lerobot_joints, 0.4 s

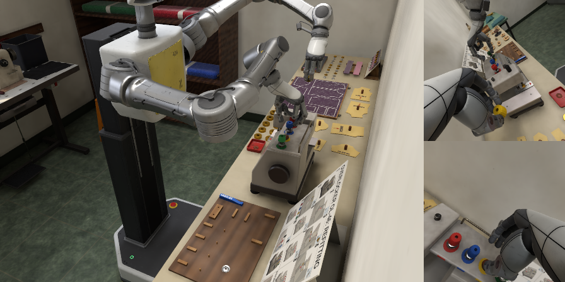R joints 85 35 -60 106 -124 97 -98, 569 24 292, 1 0 -100, 100 1 1, 34, tips 14 26 134, 25 76 136, 7 76 136, -11 43 71. L joints 109 85 -123 94 -26 58 95, 566 322 327, 0 0 -100, -12 99 0, 13, tips 16 -34 134, 26 -66 135, 7 -61 136, -11 -47 60. Torso joints 713. Base. Camera 804 -996 894, -38 74 -55, 90 44 -4
{"right_j1.pos": 84.8, "right_j2.pos": 35.3, "right_j3.pos": -60.1, "right_j4.pos": 106.4, "right_j5.pos": -123.9, "right_j6.pos": 97.3, "right_j7.pos": -98.5, "right_grip.pos": 33, "right_thumb_x.pos": 14.5, "right_thumb_y.pos": 25.9, "right_thumb_z.pos": 134.3, "right_index_x.pos": 25.3, "right_index_y.pos": 76.3, "right_index_z.pos": 135.9, "right_middle_x.pos": 7.2, "right_middle_y.pos": 76.0, "right_middle_z.pos": 135.7, "right_ring_x.pos": -10.6, "right_ring_y.pos": 43.0, "right_ring_z.pos": 70.8, "left_j1.pos": 108.8, "left_j2.pos": 84.7, "left_j3.pos": -123.2, "left_j4.pos": 93.6, "left_j5.pos": -26.4, "left_j6.pos": 57.5, "left_j7.pos": 95.4, "left_grip.pos": 13, "left_thumb_x.pos": 15.9, "left_thumb_y.pos": -34.3, "left_thumb_z.pos": 133.7, "left_index_x.pos": 26.3, "left_index_y.pos": -66.5, "left_index_z.pos": 134.7, "left_middle_x.pos": 6.7, "left_middle_y.pos": -60.9, "left_middle_z.pos": 135.8, "left_ring_x.pos": -10.6, "left_ring_y.pos": -46.8, "left_ring_z.pos": 60.4, "t1.pos": 713.1, "forward.pos": 0.0, "left.pos": 0.0, "turn_left.pos": 0.0}

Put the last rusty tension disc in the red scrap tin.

{"right_j1.pos": 83.7, "right_j2.pos": 37.9, "right_j3.pos": -60.2, "right_j4.pos": 108.6, "right_j5.pos": -123.4, "right_j6.pos": 96.8, "right_j7.pos": -98.9, "right_grip.pos": 33, "right_thumb_x.pos": 14.4, "right_thumb_y.pos": 26.3, "right_thumb_z.pos": 134.4, "right_index_x.pos": 25.3, "right_index_y.pos": 76.3, "right_index_z.pos": 135.9, "right_middle_x.pos": 7.2, "right_middle_y.pos": 75.9, "right_middle_z.pos": 135.9, "right_ring_x.pos": -10.6, "right_ring_y.pos": 42.9, "right_ring_z.pos": 70.2, "left_j1.pos": 108.8, "left_j2.pos": 84.7, "left_j3.pos": -123.2, "left_j4.pos": 93.5, "left_j5.pos": -26.4, "left_j6.pos": 57.6, "left_j7.pos": 95.4, "left_grip.pos": 0, "left_thumb_x.pos": 10.9, "left_thumb_y.pos": -47.3, "left_thumb_z.pos": 129.7, "left_index_x.pos": 25.2, "left_index_y.pos": -60.7, "left_index_z.pos": 132.8, "left_middle_x.pos": 6.4, "left_middle_y.pos": -55.3, "left_middle_z.pos": 133.5, "left_ring_x.pos": -10.6, "left_ring_y.pos": -46.8, "left_ring_z.pos": 60.4, "t1.pos": 712.7, "forward.pos": 0.0, "left.pos": -0.1, "turn_left.pos": 0.0}
